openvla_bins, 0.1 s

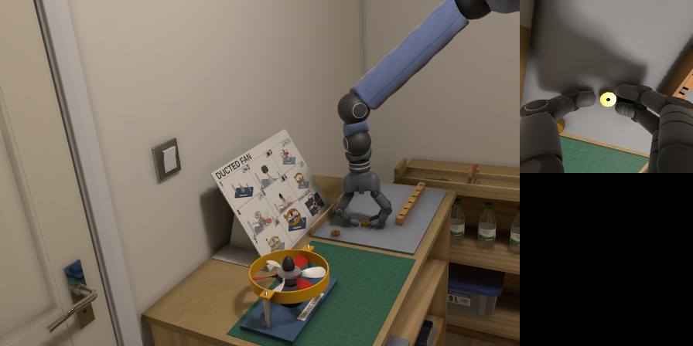R 314 155 1482, 15 93 34, 97 -8 -21, 30, tips 0 -27 159, 15 26 160, -15 25 160. Base. Camera 705, -10 -93 -35

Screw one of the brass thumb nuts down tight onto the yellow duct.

128 128 128 128 128 128 31 128 134 128 128 121 128 128 121 128 128 128 128
